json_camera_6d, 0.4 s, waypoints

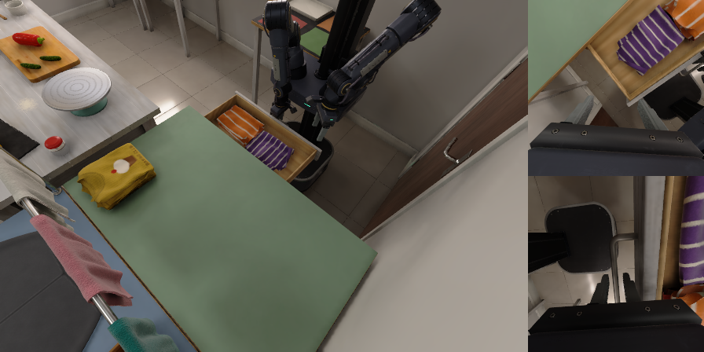R 82 -309 1381, -3 47 88, -66 65 -36, 24. L 224 -189 1050, -18 61 77, -8 -79 61, 80. Base. Camera 1747, 7 -51 -86
{"right": {"position": [0.082, -0.309, 1.381], "rotation": [0.749, 0.595, -0.292, -0.662, 0.655, -0.365], "gripper": 0.024}, "left": {"position": [0.224, -0.189, 1.050], "rotation": [-0.979, -0.047, -0.197, -0.084, -0.790, 0.607], "gripper": 0.080}, "base": [0.000, 0.000, 0.000]}

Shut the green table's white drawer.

{"right": {"position": [0.083, -0.309, 1.380], "rotation": [0.749, 0.595, -0.291, -0.662, 0.655, -0.364], "gripper": 0.011}, "left": {"position": [0.224, -0.189, 1.050], "rotation": [-0.979, -0.047, -0.198, -0.084, -0.790, 0.607], "gripper": 0.080}, "base": [0.000, 0.000, 0.000]}
